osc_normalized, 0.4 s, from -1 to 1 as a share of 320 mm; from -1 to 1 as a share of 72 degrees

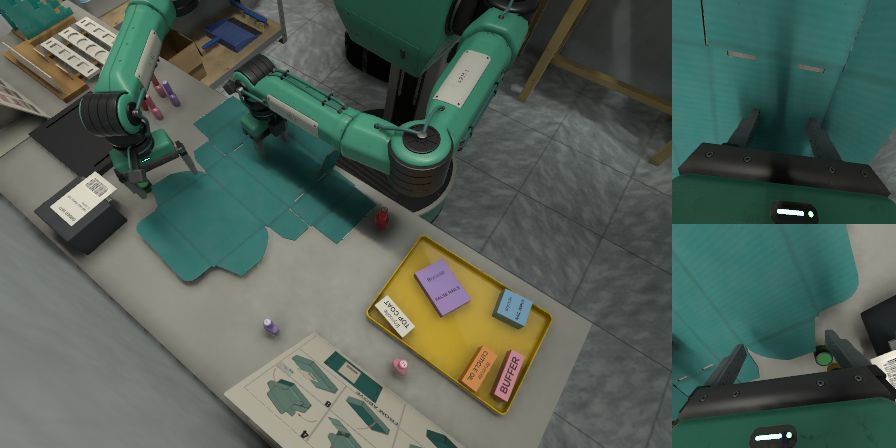R 743 -110 62, -4 2 -100, 95 -31 -5, 110. L 496 -40 15, 0 0 -100, -100 1 0, 65. Base. Camera 832 481 752, -33 -31 -89, -67 74 -1

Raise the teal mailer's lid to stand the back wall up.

[0.007, 0.004, -0.037, 0.000, 0.000, 0.000, -1.00, 0.000, -0.001, 0.000, 0.000, 0.000, 0.000, -0.19, 0.000, 0.000, 0.000]
